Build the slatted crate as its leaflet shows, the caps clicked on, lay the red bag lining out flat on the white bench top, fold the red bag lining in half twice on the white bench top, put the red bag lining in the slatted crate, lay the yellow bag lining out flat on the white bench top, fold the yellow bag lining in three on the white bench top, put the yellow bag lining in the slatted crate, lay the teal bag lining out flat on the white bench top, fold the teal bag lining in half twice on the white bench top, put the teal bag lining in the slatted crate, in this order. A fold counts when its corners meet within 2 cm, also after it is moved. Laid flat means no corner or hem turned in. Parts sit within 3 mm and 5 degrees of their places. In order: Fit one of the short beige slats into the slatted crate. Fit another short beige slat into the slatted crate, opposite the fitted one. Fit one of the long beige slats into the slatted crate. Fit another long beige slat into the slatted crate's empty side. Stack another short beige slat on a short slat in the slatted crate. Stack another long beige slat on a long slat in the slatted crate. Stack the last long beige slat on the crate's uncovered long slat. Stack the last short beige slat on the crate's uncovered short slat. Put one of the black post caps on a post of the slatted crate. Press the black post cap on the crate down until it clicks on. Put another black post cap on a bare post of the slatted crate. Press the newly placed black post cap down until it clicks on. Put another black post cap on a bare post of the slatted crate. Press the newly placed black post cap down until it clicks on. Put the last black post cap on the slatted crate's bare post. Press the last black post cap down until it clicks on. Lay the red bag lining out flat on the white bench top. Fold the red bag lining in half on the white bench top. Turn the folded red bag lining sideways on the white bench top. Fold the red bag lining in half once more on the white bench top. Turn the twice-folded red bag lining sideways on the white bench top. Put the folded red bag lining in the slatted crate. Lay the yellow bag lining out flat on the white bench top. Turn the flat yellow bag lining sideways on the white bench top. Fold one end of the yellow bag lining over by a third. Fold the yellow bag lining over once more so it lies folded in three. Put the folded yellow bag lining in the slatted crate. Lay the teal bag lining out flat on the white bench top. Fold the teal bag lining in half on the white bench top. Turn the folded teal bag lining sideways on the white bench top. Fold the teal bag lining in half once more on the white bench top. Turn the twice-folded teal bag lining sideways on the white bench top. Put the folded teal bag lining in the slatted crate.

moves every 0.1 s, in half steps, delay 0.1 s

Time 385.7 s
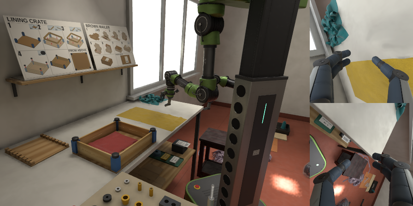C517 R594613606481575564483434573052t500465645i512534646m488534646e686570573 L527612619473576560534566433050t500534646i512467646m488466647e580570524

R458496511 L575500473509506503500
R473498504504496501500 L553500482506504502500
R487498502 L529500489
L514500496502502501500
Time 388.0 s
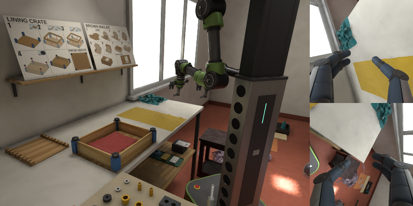C517 R588588608479572566481431570052t500465645i512534646m488534646e681547574 L538588615473572564531569435050t500534646i512467646m488466647e584544514

R501462498e500448500 L501462498e501448498
hold
hold
hold
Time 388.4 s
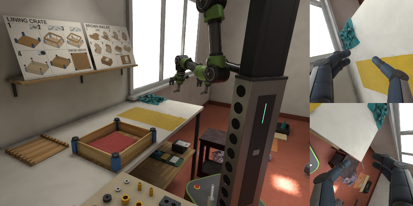C517 R588583608479572566481431570052t500465645i512534646m488534646e681541574 L537582615473572564531569435050t500534646i512467646m488466647e584537513

hold
B500500501
B500501507
B500502519
B499502533
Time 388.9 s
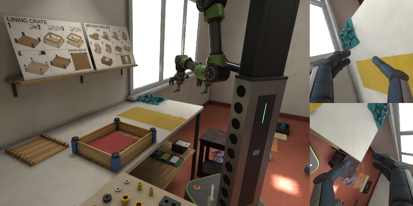C517 R587582608479572566481431570052t500465645i512534646m488534646e681541574 L537582615473572564531569435050t500534646i512467646m488466647e584537513

B499503545
R501498498 L501498498 B499504555
B498506563
B498506570
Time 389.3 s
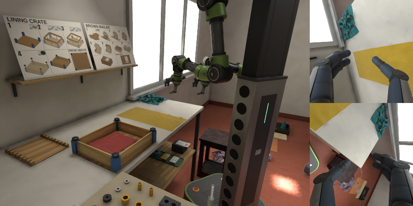C517 R576582599469572562471431566052t500465645i512534646m488534646e672541581 L525582599464572559541569440050t500534646i512467646m488466647e587537504

B498506575
B498506577
B498506577
B498506574
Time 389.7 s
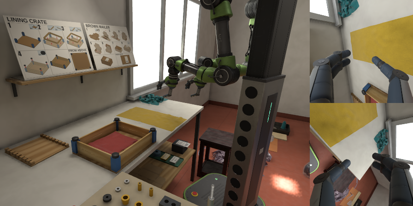C517 R561582584456572553457431558052t500465645i512534646m488534646e659541587 L512582572452572549553569451050t500534646i512467646m488466647e593537493

B498505570
B498505563
B499504554
B499503542
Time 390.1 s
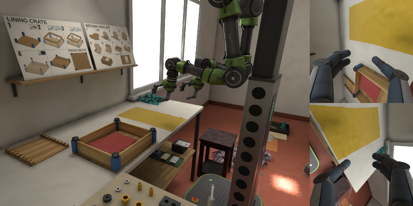C517 R552582567446572544446431548052t500465645i512534646m488534646e647541590 L505582545443572539562569462050t500534646i512467646m488466647e601537485

B499502530
B500502518
hold
hold
